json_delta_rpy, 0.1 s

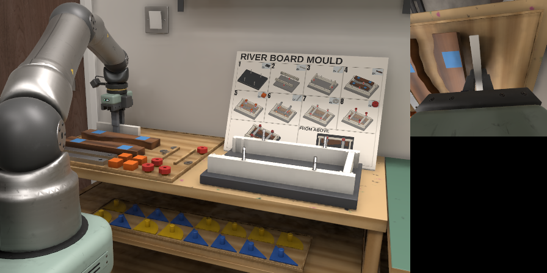R 685 256 30, 0 0 -100, 100 -2 0, 14. Base. Camera -430 -472 375, 90 35 -27, 36 -93 2

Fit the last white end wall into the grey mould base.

{"arm": {"position": {"x": 0.6, "y": -0.6, "z": 9.1}, "grip": 0.00}}
